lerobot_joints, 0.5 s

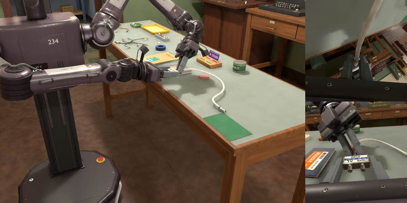R joints 84 -19 -97 82 -7 -8 -94, 274 450 881, -8 97 -23, 100 8 0, 54. L joints 24 144 -81 111 29 69 35, 271 490 875, 46 -63 -62, 84 7 54, 12. Torso joints 507. Camera 1216 -47 1312, -81 35 -47, 41 91 -2
{"right_j1.pos": 83.5, "right_j2.pos": -19.2, "right_j3.pos": -96.6, "right_j4.pos": 82.3, "right_j5.pos": -7.1, "right_j6.pos": -7.8, "right_j7.pos": -94.2, "right_grip.pos": 49, "left_j1.pos": 24.1, "left_j2.pos": 144.4, "left_j3.pos": -80.6, "left_j4.pos": 110.7, "left_j5.pos": 29.3, "left_j6.pos": 69.3, "left_j7.pos": 34.9, "left_grip.pos": 11, "t1.pos": 507.1}

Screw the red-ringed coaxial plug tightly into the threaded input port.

{"right_j1.pos": 83.2, "right_j2.pos": -19.1, "right_j3.pos": -96.5, "right_j4.pos": 82.3, "right_j5.pos": -7.2, "right_j6.pos": -7.8, "right_j7.pos": -93.7, "right_grip.pos": 40, "left_j1.pos": 26.9, "left_j2.pos": 143.9, "left_j3.pos": -83.5, "left_j4.pos": 111.4, "left_j5.pos": 31.6, "left_j6.pos": 67.7, "left_j7.pos": 31.9, "left_grip.pos": 0, "t1.pos": 507.1}
